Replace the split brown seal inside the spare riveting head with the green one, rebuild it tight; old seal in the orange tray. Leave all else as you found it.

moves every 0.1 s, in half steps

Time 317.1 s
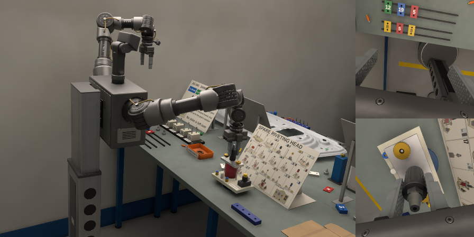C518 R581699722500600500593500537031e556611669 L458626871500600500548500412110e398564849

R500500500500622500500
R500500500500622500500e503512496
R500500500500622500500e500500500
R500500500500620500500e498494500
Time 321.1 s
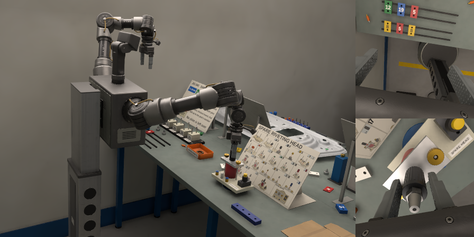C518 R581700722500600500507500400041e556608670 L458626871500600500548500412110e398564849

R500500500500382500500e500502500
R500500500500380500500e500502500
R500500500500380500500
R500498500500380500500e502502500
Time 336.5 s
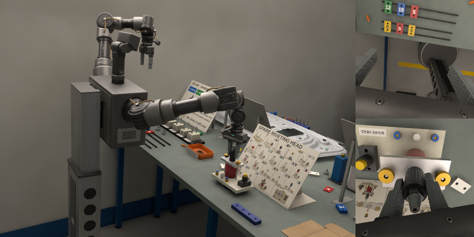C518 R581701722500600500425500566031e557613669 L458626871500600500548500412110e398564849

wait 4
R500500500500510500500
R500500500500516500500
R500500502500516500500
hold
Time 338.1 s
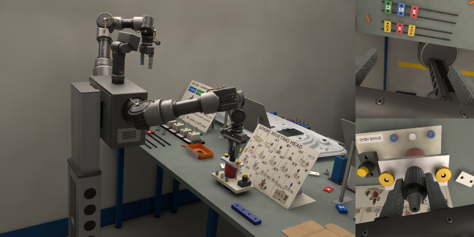C518 R581701722500600500436500577031e557614669 L458626871500600500548500412110e398564849

hold
R500500500500506500500
hold
hold
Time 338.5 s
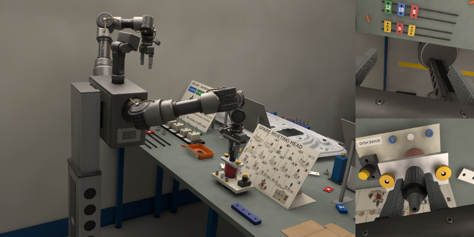C518 R581701722500600500441500580031e557614669 L458626871500600500548500412110e398564849

R500500500500508500500
R500500500500516500500
hold
hold
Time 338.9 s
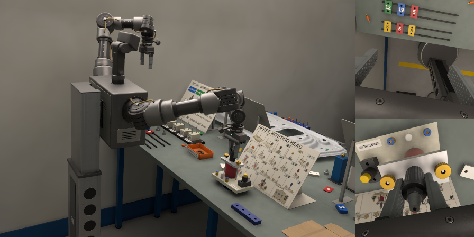C518 R581701722500600500446500584030e557614669 L458626871500600500548500412110e398564849

hold
R500500500500508500500
R500500500500514500500
R500500500500514500500
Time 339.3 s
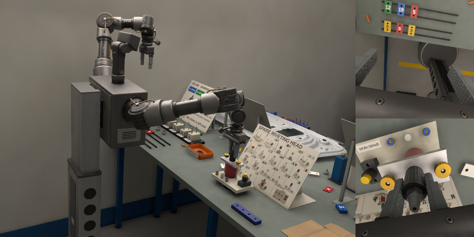C518 R581701722500600500449500586031e558615669 L458626871500600500548500412110e398564849

hold
hold
R498500500500506500521
hold
hold
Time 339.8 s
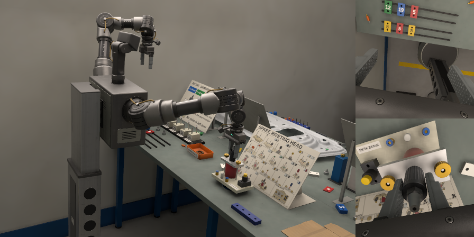C518 R581701722500600500451500587040e558615669 L458626871500600500548500412110e398564849

hold
R500496500
R500480500e492476501
R500458500e486458504
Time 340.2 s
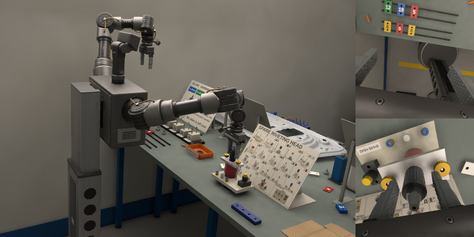C518 R581699722500600500452500588052e557613669 L458626871500600500548500412110e398564849

R500428500500498500500e480444502
R498406498e472432501
R492396487500496500500e463424492
R485402472500496500528e457428479
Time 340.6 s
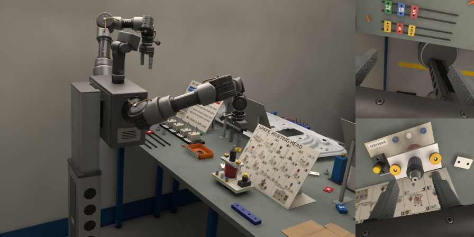C518 R581685722500600500451500587052e551600668 L458626871500600500548500412110e398564849

R471428445e458450449
R460454420e459470422
R453472407e455478413
R453480409e454484415
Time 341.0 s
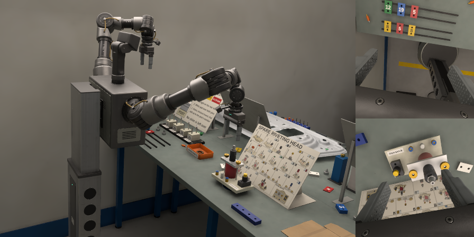C518 R574671707500600500450500587080e542592654 L458626871500600500548500412110e398564849

R461488430
R474492453
R487496477
R497498492
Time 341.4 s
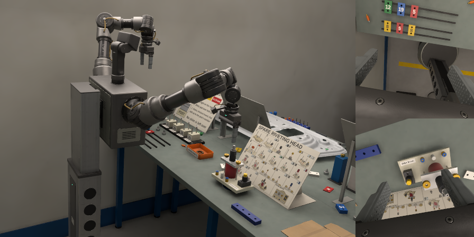C518 R568669696500600501450500587080e537592643 L457626871500600500548500412110e398564849

hold
hold
hold
hold
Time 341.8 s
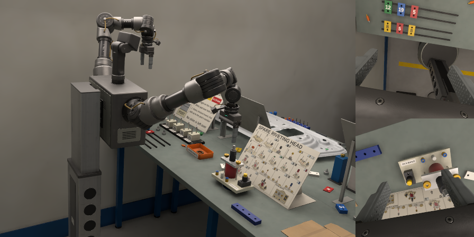C518 R568668696500600500450500587080e537592643 L458626871500600500548500412110e398564849

hold
hold
hold
hold
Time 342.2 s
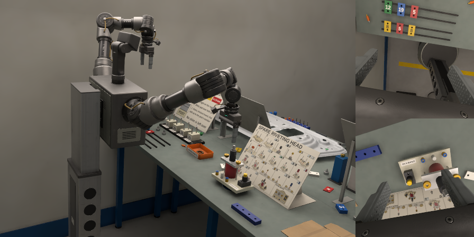C518 R568669696500600500450500587080e537592643 L458626871500600500548500412110e398564849

hold
hold
hold
hold
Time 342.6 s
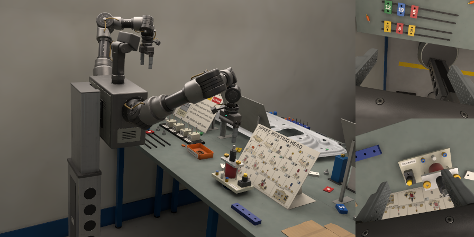C518 R568668696500600500450500587080e537592643 L458626871500600500548500412110e398564849

done
